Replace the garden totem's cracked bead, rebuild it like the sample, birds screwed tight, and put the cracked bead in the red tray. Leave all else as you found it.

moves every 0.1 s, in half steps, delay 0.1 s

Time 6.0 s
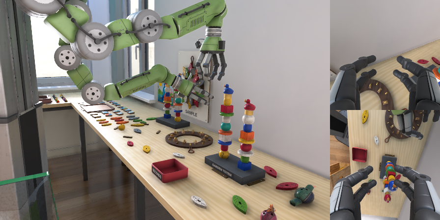C513 R549521487499600500581501559045t518468646i518528646m482528646r482471646e487478449 L552549534592539503503500400044t518532647i518472647m482472647r482528647e422543513

R554494457501516498500 L522438496500502464500t500499500
R532500466501510498500i500501500m500501500 L518434498501502462500
R514500483 L514432500501500462500
L509434501500500464500
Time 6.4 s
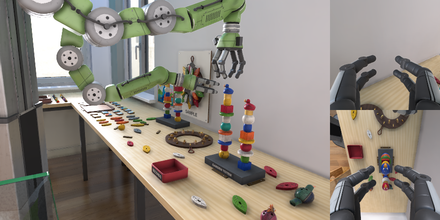C513 R560520480499600500587500549043t518470646i518529646m482529646r482470646e493475446 L558534534599512502502501400042t518530647i518471647m482471647r482529647e423544513

L501432506501498462500
L498434511501494462500
L492436519502490465500
L488442528502486468500
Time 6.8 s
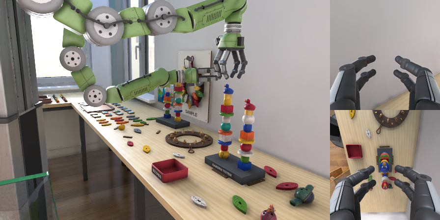C513 R560520480500600500587500549044t518470646i518530646m482530646r482470646e493475446 L559521535599488504504500400043t518529647i518471647m482471647r482529647e424545513

L485458543503476478500
L485476555502470487500
L482488551502470494500
L483494546501472498500
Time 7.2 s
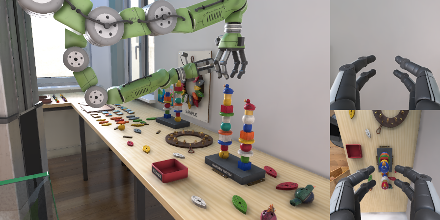C513 R560520480500600501587500549044t518470646i518530646m482530646r482470646e493475446 L556511547593471522523500403043t518529647i518471647m482471647r482529647e424544513

L480496544501474498500
L474498553500470500500
L470500559500464500500
L465500559500462500500
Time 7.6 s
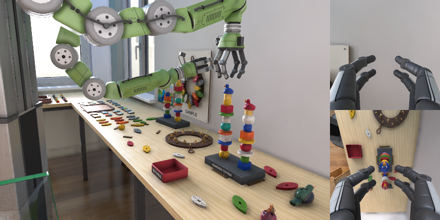C513 R560520480500600500587500549044t518470646i518530646m482530646r482470646e493475446 L552511558587470539541500409043t518529647i518471647m482471647r482529647e423537513

L465500551500466500500
L478498529500480500500
L493498507
L497498498
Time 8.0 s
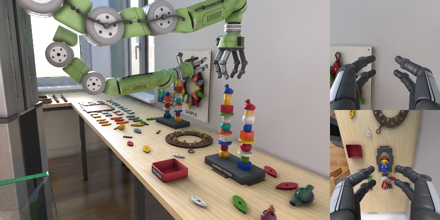C513 R560520480500600500587500549044t518470646i518530646m482530646r482470646e493475446 L545511569576470557560500420043t518529647i518471647m482471647r482529647e423532513

hold
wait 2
R493498496 L498494496
hold
R494498494
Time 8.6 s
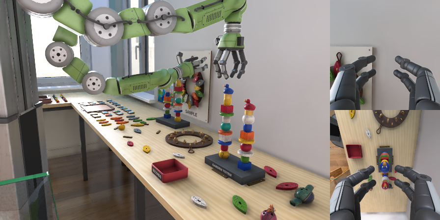C513 R560520480500600501587500549044t518470646i518530646m482530646r482470646e492476446 L545511569576470558560500420043t518529647i518471647m482471647r482529647e423532513

R496498495 L497498498
hold
hold
L513502487499502502500
L531510472497506505500
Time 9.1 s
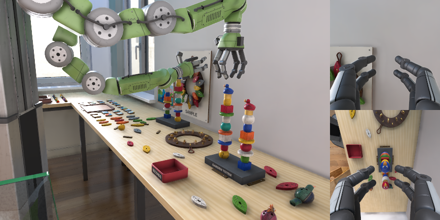C513 R560520479500600500587500549044t518470646i518530646m482530646r482470646e492476446 L545511569576470558560500420043t518529647i518471647m482471647r482529647e422532513

L549518456493510510500
L562522441491512513500
L559526427490516515500
L549528417490518518500
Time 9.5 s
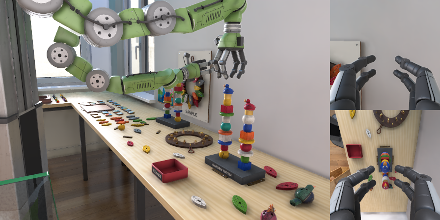C513 R560520479500600500587500549044t518470646i518530646m482530646r482470646e492476446 L558516558582480553554500416043t518529647i518471647m482471647r482529647e430527512

L530528409488520521500
L513524405488520521500
Re503500499 L492522405490520522500e479464488
L473520407490522525500
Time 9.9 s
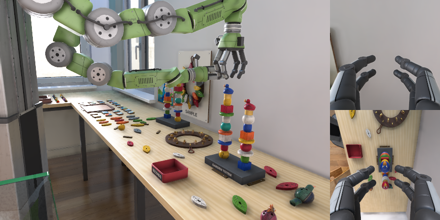C513 R560520479500600500587500549044t518470646i518530646m482530646r482470646e492476446 L564523538591497542542500409043t518529647i518471647m482471647r482529647e428519510

L458516412490522525500e453472495
Re503504499 L448514416492522526500e446488497
L444510419493522524500e447494500
Re502492501 L440510421493522524500e449502504
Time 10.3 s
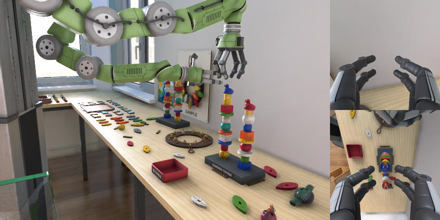C513 R560520479500600500587500549044t518470646i518530646m482530646r482470646e492476446 L555527518595517526526500404043t518529647i518471647m482471647r482529647e416515509

L436512423495522525500e453506505
L436508423496520524500e459504506
L437510421497518522500
L436512420497518522500
